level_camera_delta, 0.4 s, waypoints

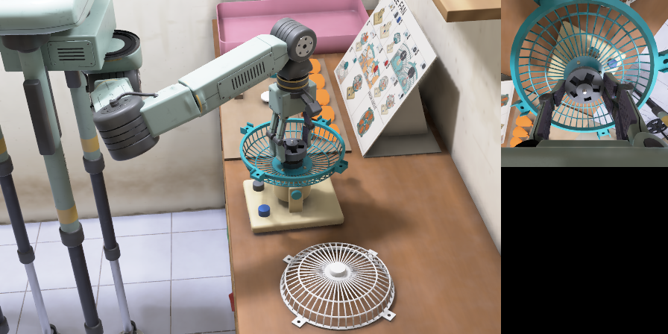R 60 919 1325, -1 100 0, -85 0 -53, 61. Base. Camera 1084, -2 59 81, 100 3 0

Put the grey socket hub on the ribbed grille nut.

R500508500500500500491 B500500500
